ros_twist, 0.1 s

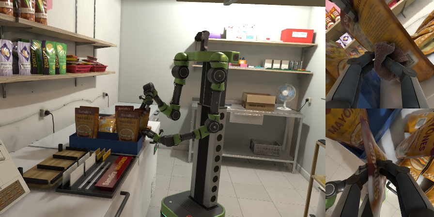R 468 -178 1078, 42 1 -91, 3 -100 1, 0, tips 0 -9 147, 12 0 145, -12 4 148. L 457 -137 942, 56 -76 33, -42 -60 -68, 0, tips 0 11 145, 12 -6 147, -12 -6 147. Base. Camera 1457 1576 1477, -55 -82 -17, -83 55 6

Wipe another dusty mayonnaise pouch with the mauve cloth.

right_twist: {linear: {x: 0.000, y: 0.000, z: 0.000}, angular: {x: 0.00, y: 0.00, z: 0.00}}
right_gripper: {position: 0.000}
right_thumb: {thumb_x: 0.000, thumb_y: 0.000, thumb_z: 0.000}
right_index: {index_x: 0.000, index_y: 0.000, index_z: 0.000}
right_middle: {middle_x: 0.000, middle_y: 0.000, middle_z: 0.000}
left_twist: {linear: {x: 0.073, y: -0.002, z: 0.007}, angular: {x: -0.02, y: -0.02, z: -0.37}}
left_gripper: {position: 0.000}
left_thumb: {thumb_x: 0.000, thumb_y: 0.000, thumb_z: 0.000}
left_index: {index_x: 0.000, index_y: 0.000, index_z: 0.000}
left_middle: {middle_x: 0.000, middle_y: 0.000, middle_z: 0.000}
cmd_vel: {linear: {x: 0.000, y: 0.000}, angular: {z: 0.00}}
